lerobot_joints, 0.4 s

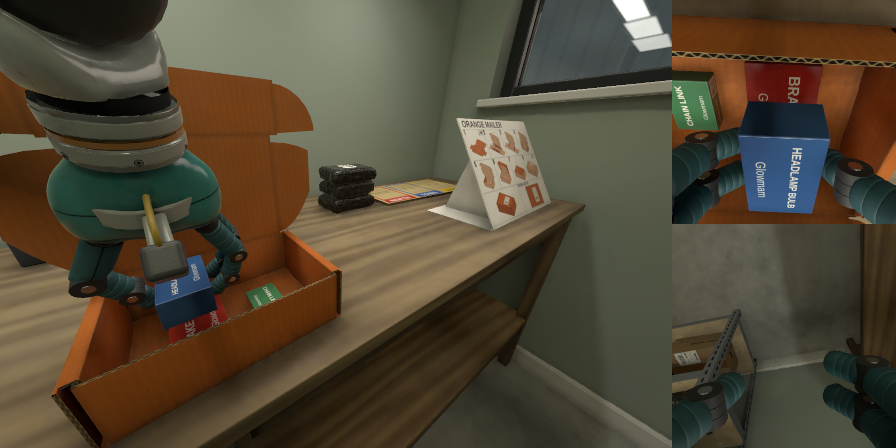R joints 64 118 -62 130 88 -72 13, 322 -472 971, 10 -23 -97, 92 39 1, 49, tips 0 -33 145, 12 33 147, -12 32 147. L joints 90 53 -80 130 66 -97 40, 395 146 909, 31 21 -93, -55 83 0, 39, tips 0 28 145, 12 -29 146, -12 -28 146. Torso joints 468. Base. Head -2 23. Camera 200 -3 1055, 92 -4 -38, -4 -100 0
{"right_j1.pos": 64.0, "right_j2.pos": 117.5, "right_j3.pos": -62.0, "right_j4.pos": 130.0, "right_j5.pos": 88.4, "right_j6.pos": -72.1, "right_j7.pos": 13.1, "right_grip.pos": 39, "right_thumb_x.pos": 0.0, "right_thumb_y.pos": -33.3, "right_thumb_z.pos": 145.4, "right_index_x.pos": 11.5, "right_index_y.pos": 32.6, "right_index_z.pos": 146.9, "right_middle_x.pos": -11.5, "right_middle_y.pos": 32.3, "right_middle_z.pos": 146.7, "left_j1.pos": 89.5, "left_j2.pos": 52.7, "left_j3.pos": -79.7, "left_j4.pos": 129.9, "left_j5.pos": 65.8, "left_j6.pos": -96.5, "left_j7.pos": 40.5, "left_grip.pos": 31, "left_thumb_x.pos": 0.0, "left_thumb_y.pos": 27.8, "left_thumb_z.pos": 144.6, "left_index_x.pos": 11.5, "left_index_y.pos": -28.6, "left_index_z.pos": 146.3, "left_middle_x.pos": -11.5, "left_middle_y.pos": -28.4, "left_middle_z.pos": 146.2, "t1.pos": 468.2, "forward.pos": 0.0, "left.pos": 0.0, "turn_left.pos": 0.0, "pan.pos": -2.4, "tilt.pos": 22.5}

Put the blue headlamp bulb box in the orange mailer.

{"right_j1.pos": 64.0, "right_j2.pos": 117.5, "right_j3.pos": -62.0, "right_j4.pos": 130.0, "right_j5.pos": 88.4, "right_j6.pos": -72.1, "right_j7.pos": 13.2, "right_grip.pos": 39, "right_thumb_x.pos": 0.0, "right_thumb_y.pos": -34.1, "right_thumb_z.pos": 146.1, "right_index_x.pos": 11.5, "right_index_y.pos": 33.1, "right_index_z.pos": 146.9, "right_middle_x.pos": -11.5, "right_middle_y.pos": 32.9, "right_middle_z.pos": 146.7, "left_j1.pos": 85.8, "left_j2.pos": 51.2, "left_j3.pos": -82.6, "left_j4.pos": 128.5, "left_j5.pos": 60.0, "left_j6.pos": -94.6, "left_j7.pos": 40.9, "left_grip.pos": 20, "left_thumb_x.pos": 0.0, "left_thumb_y.pos": 2.3, "left_thumb_z.pos": 134.8, "left_index_x.pos": 11.5, "left_index_y.pos": -7.7, "left_index_z.pos": 140.3, "left_middle_x.pos": -11.5, "left_middle_y.pos": -8.4, "left_middle_z.pos": 140.2, "t1.pos": 468.3, "forward.pos": 0.0, "left.pos": -0.1, "turn_left.pos": 0.0, "pan.pos": -2.4, "tilt.pos": 22.5}
